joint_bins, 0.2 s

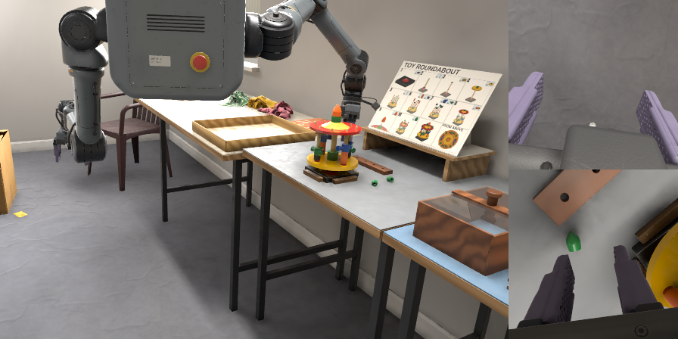R joints 113 21 136 86 38 40 74, 372 -572 887, -24 12 -96, -97 5 25, 40. L joints 7 4 23 93 4 -87 -28, 479 454 754, 21 11 -97, 1 -99 -11, 94. Torso joints 409. Base. Camera -1202 -105 1300, 94 -8 -32, -7 -100 4

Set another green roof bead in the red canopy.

130 139 130 133 132 104 120 109 128 128 128 128 128 128 128 255 128 128 128 128
